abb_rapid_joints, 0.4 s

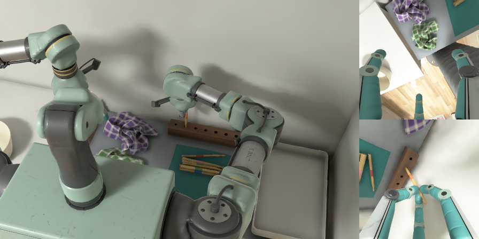R joints 74 15 -87 82 75 -90 98, 638 -39 156, 47 0 -88, 88 0 47, 4, tips 0 -10 146, 9 5 146, -9 5 146. L joints 90 50 -78 126 -126 124 -57, 397 219 317, 0 0 -100, 0 -100 0, 142, tips 0 82 147, 71 -41 147, -71 -41 147. Torso joints 470. Camera -302 -239 1205, 63 15 -76, 24 -97 0
T_ROB_R: MoveAbsJ [73.6,15.0,-87.3,81.6,74.7,-90.3,97.5], vmax, fine, tool0;
T_ROB_R: g_MoveTo 4.4;
T_ROB_R: Set_thumb [0.0,-9.6,145.5];
T_ROB_R: Set_index [9.0,5.0,146.1];
T_ROB_R: Set_middle [-9.3,5.2,146.0];
T_ROB_L: MoveAbsJ [90.4,49.8,-77.8,125.6,-126.0,124.2,-56.9], vmax, fine, tool0;
T_ROB_L: g_MoveTo 142.1;
T_ROB_L: Set_thumb [0.0,82.0,146.6];
T_ROB_L: Set_index [71.1,-41.0,146.5];
T_ROB_L: Set_middle [-71.1,-41.0,146.5];
Set_torso [469.9];

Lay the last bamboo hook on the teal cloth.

T_ROB_R: MoveAbsJ [75.8,15.5,-86.6,83.3,77.8,-93.0,98.6], vmax, fine, tool0;
T_ROB_R: g_MoveTo 0.0;
T_ROB_R: Set_thumb [0.0,-5.6,142.8];
T_ROB_R: Set_index [1.0,1.5,142.1];
T_ROB_R: Set_middle [-1.6,1.9,142.0];
